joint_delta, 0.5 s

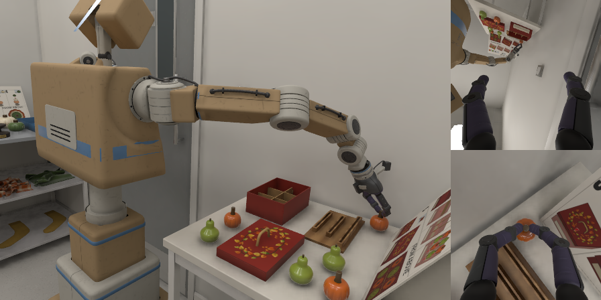R joints 98 60 -126 51 -39 1 -143, 509 -703 66, 45 -35 -82, -62 -79 0, 8, tips 0 -12 146, 0 12 146. L joints 32 82 5 118 -55 49 7, 333 263 366, 23 -91 -35, 91 32 -26, 126, tips 0 75 146, 0 -74 147. Torso joints 498. Base. Camera -451 -858 450, 75 61 -25, 64 -77 5

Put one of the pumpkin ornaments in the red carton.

R664534510602353448479492t500509497i500487495 L499500501500500500500500 B500500500
